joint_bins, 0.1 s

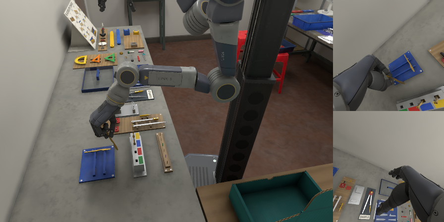R joints -77 65 53 116 -64 -98 -19, 427 -43 469, 0 0 -100, 100 0 0, 96, tips 15 -12 123, 21 106 124, 4 106 125, -13 107 122, -28 104 102. L joints 12 -3 -4 99 -13 -66 12, 425 291 141, -13 8 -99, -93 -35 9, 0, tips 15 -38 124, 16 -53 126, 7 -44 71, -9 -40 62, -21 -39 57. Torso joints 766. Base. Camera 187 850 700, 5 -78 -62, -100 -7 0

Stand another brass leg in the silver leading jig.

128 128 128 128 128 128 128 255 128 128 128 128 128 128 128 128 128 128 128 128 128 128 128 133 121 138 133 161 132 76 0 128 128 128 128 128 128 128 128 128 128 128 128 128 128 128 128 128 128 128
